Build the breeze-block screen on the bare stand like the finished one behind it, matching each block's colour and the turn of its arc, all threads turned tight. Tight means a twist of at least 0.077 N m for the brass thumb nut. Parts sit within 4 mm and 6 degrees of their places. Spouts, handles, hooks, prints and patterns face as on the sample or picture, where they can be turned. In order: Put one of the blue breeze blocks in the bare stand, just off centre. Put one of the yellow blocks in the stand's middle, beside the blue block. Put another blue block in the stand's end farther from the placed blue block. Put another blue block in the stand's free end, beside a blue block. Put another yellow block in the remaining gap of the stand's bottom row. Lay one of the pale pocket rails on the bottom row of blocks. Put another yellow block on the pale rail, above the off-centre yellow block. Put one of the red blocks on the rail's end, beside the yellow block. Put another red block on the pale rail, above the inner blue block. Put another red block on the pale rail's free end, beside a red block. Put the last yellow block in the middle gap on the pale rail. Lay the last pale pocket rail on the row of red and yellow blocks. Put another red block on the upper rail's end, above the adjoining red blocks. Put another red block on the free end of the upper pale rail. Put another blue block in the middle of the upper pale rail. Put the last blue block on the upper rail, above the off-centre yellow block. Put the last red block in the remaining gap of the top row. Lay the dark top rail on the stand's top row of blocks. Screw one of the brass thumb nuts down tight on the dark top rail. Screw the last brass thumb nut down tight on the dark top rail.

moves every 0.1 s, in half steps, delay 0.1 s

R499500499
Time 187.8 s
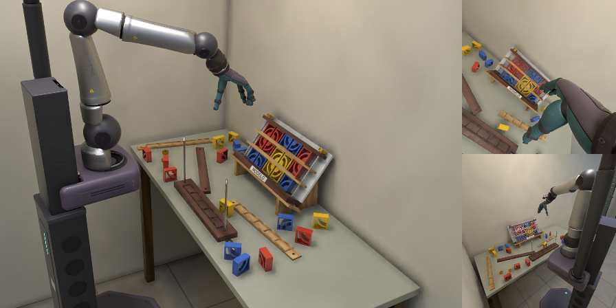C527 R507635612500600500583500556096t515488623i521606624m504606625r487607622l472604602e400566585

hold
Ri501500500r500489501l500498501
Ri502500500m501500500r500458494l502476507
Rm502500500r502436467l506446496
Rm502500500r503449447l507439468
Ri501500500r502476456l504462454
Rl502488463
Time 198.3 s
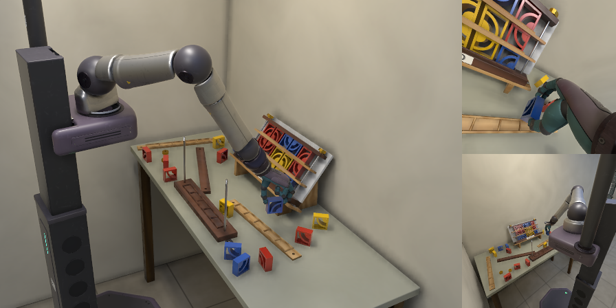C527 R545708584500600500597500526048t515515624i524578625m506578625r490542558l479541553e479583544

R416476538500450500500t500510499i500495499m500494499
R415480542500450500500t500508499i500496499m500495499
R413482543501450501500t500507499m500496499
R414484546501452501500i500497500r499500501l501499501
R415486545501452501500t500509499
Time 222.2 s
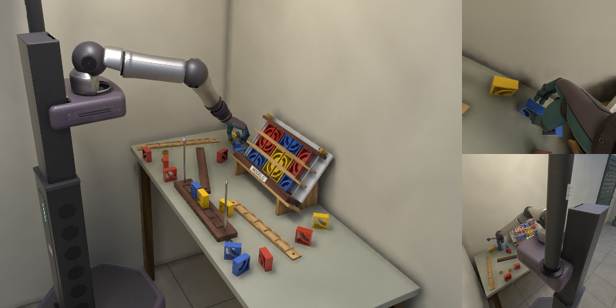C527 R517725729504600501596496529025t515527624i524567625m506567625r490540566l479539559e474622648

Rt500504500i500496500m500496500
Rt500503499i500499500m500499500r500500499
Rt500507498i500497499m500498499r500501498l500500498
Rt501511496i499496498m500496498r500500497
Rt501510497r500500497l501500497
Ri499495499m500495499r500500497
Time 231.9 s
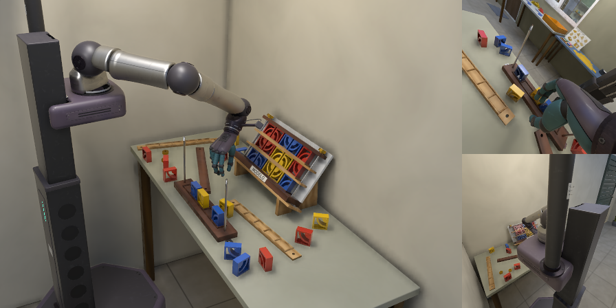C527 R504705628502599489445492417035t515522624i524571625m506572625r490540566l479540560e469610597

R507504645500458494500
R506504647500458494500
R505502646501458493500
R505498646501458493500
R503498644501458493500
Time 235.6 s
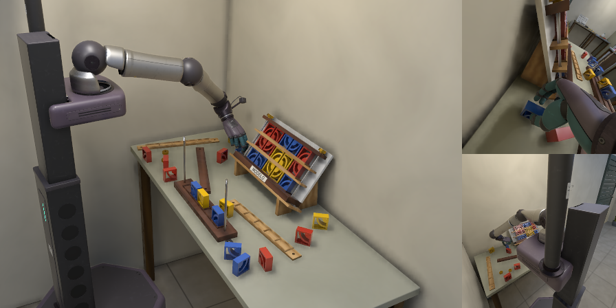C527 R521724711521597507546496411025t516526624i524567625m506566625r490540566l479540560e468625663

R500506497i500496500
Rt499504500
Rt500502500
Rt500506498i500497499m500498499r500500498l500500498
Rt501510497i499495498m500496498r500500497
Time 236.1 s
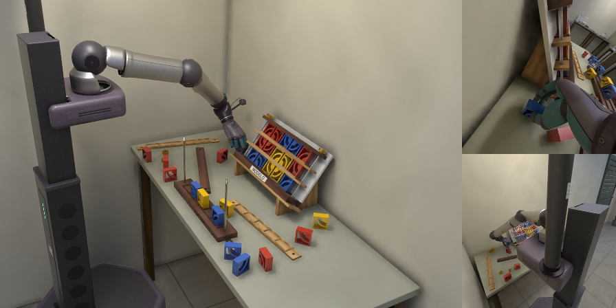C527 R522725711522597507546496411020t515529625i524564626m506563625r490540566l479540560e468627664

Rl500500497
R499498499t501510497i499494498m500495498r500500497
R499492499r500500497l501501498
R499480499t501510498r500500497l501501498
R497460497500496500500i499494499r500500497l501501498
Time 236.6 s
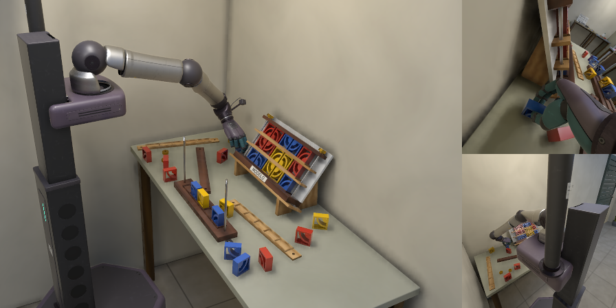C527 R521725711521597507546496411018t515530624i524563625m507563625r490540562l479540556e468627664

R494438498500488500500
R488422492500476500500r500500497l500500498e528432450
R482412481500464500500e534420429
R472414465500456500500r499501498l500500498e533410409
R466420445500452500500
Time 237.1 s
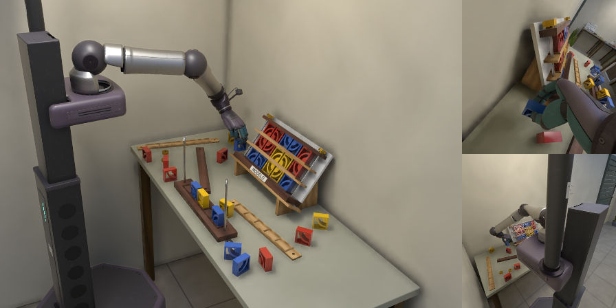C527 R519712710520597510558496419018t515530624i523563625m507563625r491540558l479541553e472616656

R457430425500450500500
R450440405500450500500r500501499l500501499
R442450390501450501500
R439458379501450501500e486414362
R437466372500450503500r500501499e474422357
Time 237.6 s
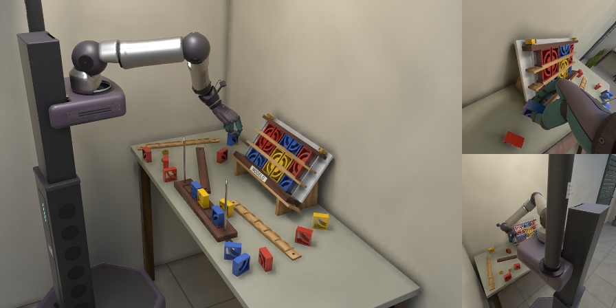C527 R510698693516597517583496444018t515530624i523563625m507563625r490542557l478542551e475596633

R437472369499450501500e463428358
R437478369499450501500e450434360
R438482371500450500500e438440362
R439488373500450500500e428448364
R440492378500450500500e418458366
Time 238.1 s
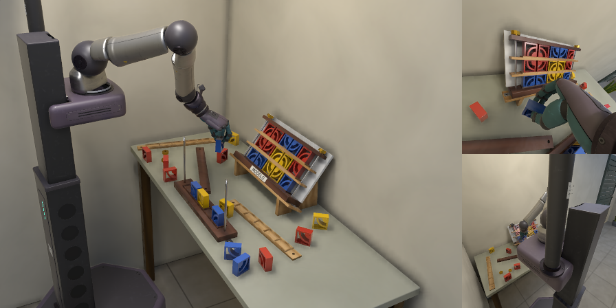C527 R497693667509597521597496477018t515530624i523563625m507563625r490542556l478542551e467581603

R436498382500450500500e408470365
R434506388501450501500e400484371
R429516399501450501500e398502377
R425526412500450500500e398522386
R426534432500452500500e406536398
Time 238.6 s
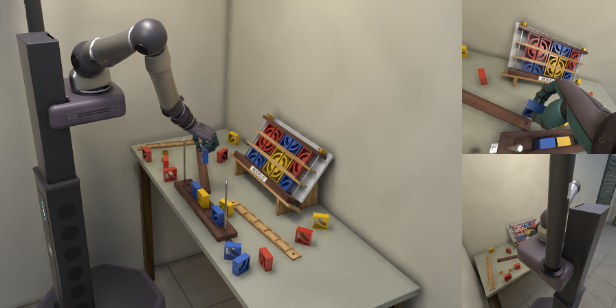C527 R483694644500597523599496513018t515530624i523563625m507563625r490542556l478542551e448575576

R435542453500452500500
R452542473500458500500
R471536488500464500500
R486524495500476500500
R494512500500486500500
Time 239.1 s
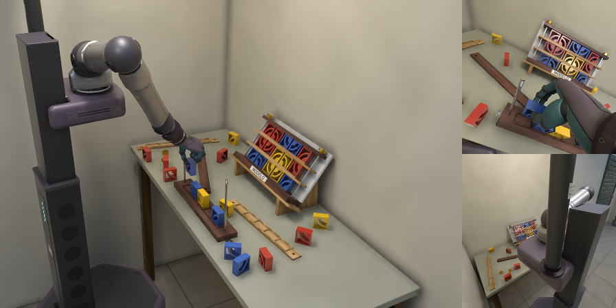C527 R472702636493597522590496543018t515530624i523563625m507563625r490542556l478542551e433583560

R497504500
Rt502510497m499496499r500501500
hold
hold
hold
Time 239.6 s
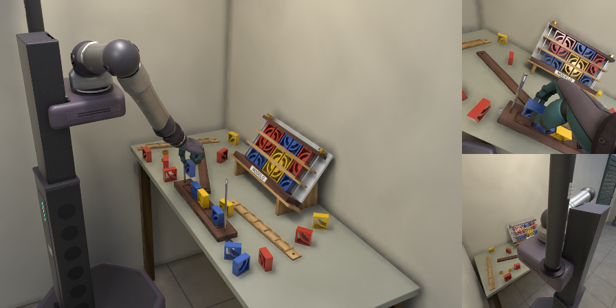C527 R471703635493597522588496547018t516530624i523563626m506562625r490543556l478542551e432585558

hold
hold
hold
R499500504
hold
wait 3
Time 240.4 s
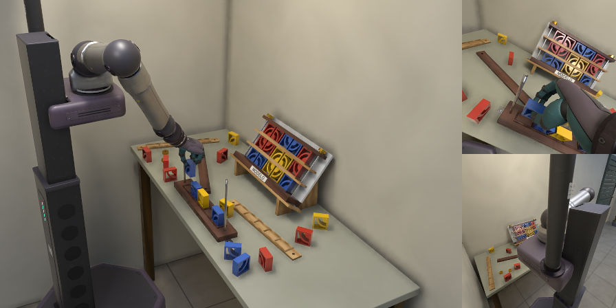C527 R471703636493597522589496546018t516530624i523563626m506562625r490543556l478542551e432585559

R497508500501498501500
R497520500504498501500
R499540499
R500556500504500501500
R499560501
R499556501501500501500
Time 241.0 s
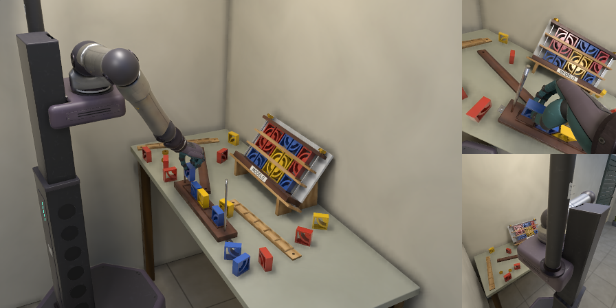C527 R471709636492597524588496547018t516530624i523563626m506562625r490543556l478542551e431592556

R499542501
R497532500
R497522500
R499516501
R500510500
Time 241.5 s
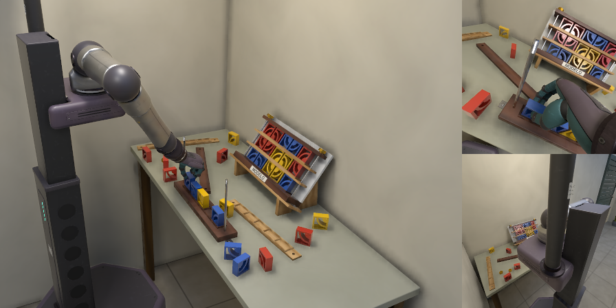C527 R471718636491597524588496547018t516530624i523563626m506562625r490543556l478542551e432602555

R499508501t500507498i500495498m500497499
Rt500503500i500498500m500499500
Rt500499500i500501500m500501500
R499500501t500497500i500504500m500503500
Rt500495500i500506500m500505500
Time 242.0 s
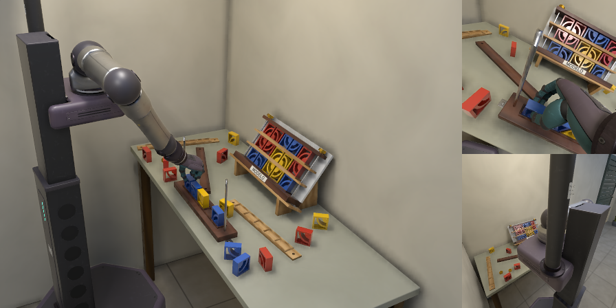C527 R471720636491597524588496547019t515529624i524563626m506563625r490543556l478542551e432604555

Rt500493500i500508500m500508500r500498503l501498502
Rt500495500r500497504l501497503
Ri500503500r500499505l500498505
Rr500499503
R500494500l500500502
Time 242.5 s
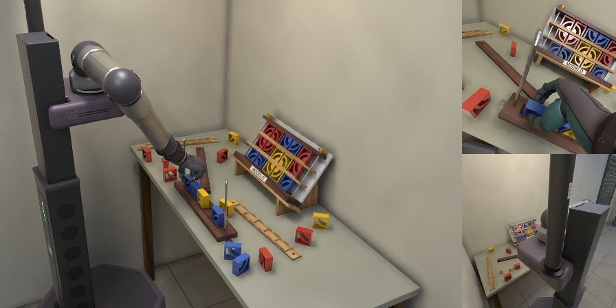C527 R471720636491597524588496547035t515522624i524572626m506571625r490541560l479539554e432604555

R500482500r500500502l500500502
R500468503r500500502
R500454506500498500500
R514448518499492499500r500500502l501500502
R530450535497484497500r500500502
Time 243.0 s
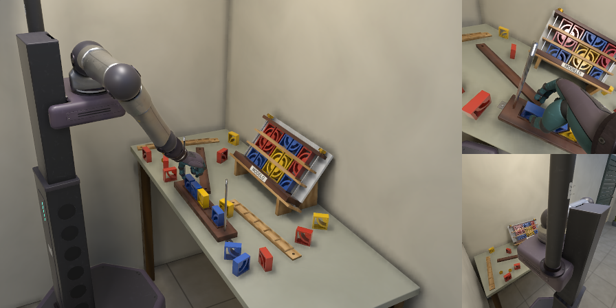C527 R472716636491597524588496547035t515522624i524572626m506572625r490540563l478539558e432600556

R552462559496476496500
R570478581493470496500r500500502
R584494596491464495500
R591508605491462492500
R590514604492460491500
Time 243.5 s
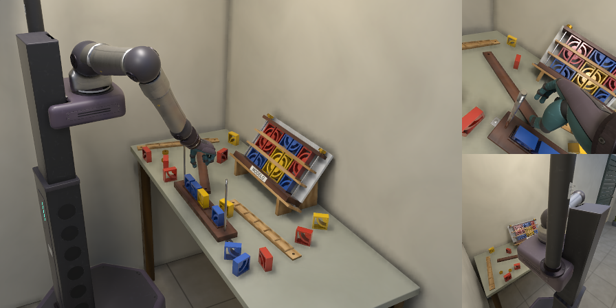C527 R482709647489598519579497562035t515522624i524572626m506572625r490540566l479539559e447591568

R582516597492462491500
R567514578494466492500
R546510554495474493500
R526506531498484496500
hold
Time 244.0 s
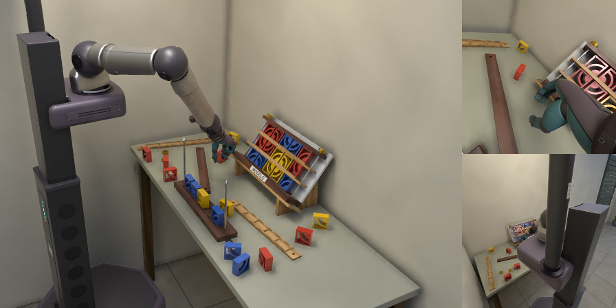C527 R499712665491599511560497580035t515522624i524572626m506572625r490540566l479539559e462596585

hold
hold
hold
B500498500
R497498500 B499492500
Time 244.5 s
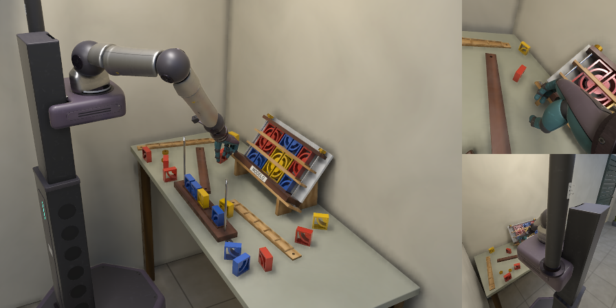C527 R501713667491599511557496582035t515522624i524572626m506572625r490540566l479539559e463597586

B498484500
B497475500
B496466500
B495458500
B495451500
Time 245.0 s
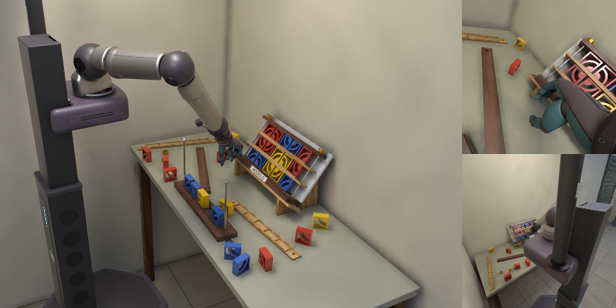C527 R506712657491599510557496582035t515522624i524572626m506572625r490540566l479539559e467597578

B494445500
B493440500
B492435500
B492432500
B492429500
